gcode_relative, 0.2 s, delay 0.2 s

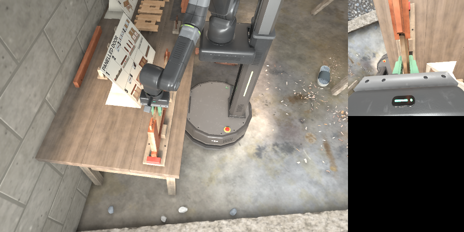R 327 579 971, 0 0 -100, 100 -3 0, 16. Base. Camera 173 1164 1849, 8 -55 -83, -99 -11 -2

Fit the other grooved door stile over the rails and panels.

G91 G1 X0.3 Y-0.5 Z-0.3 A0.0 B0.0 C0.0 S47.4
